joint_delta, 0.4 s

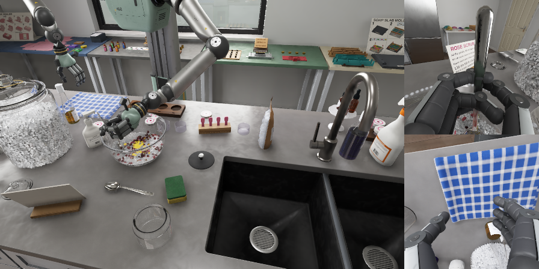R joints 100 51 -119 127 -69 -8 60, 399 -242 1057, 0 0 -100, -22 98 0, 78, tips 0 -50 145, 23 46 147, 0 46 147, -23 47 147. L joints 31 57 -74 95 32 -15 151, 676 290 1062, 96 -20 -19, -21 -98 1, 0, tips 0 24 139, 23 20 120, 0 24 84, -23 26 111. Torso joints 930. Base. Camera 1113 936 1597, -69 -38 -62, -47 88 -3

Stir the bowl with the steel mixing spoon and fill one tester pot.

R500501500501500500500501t500500500i500500500m500500500r500500500 L486588508587432428539500t500500500i500507488m500495514r500504493 B500500500
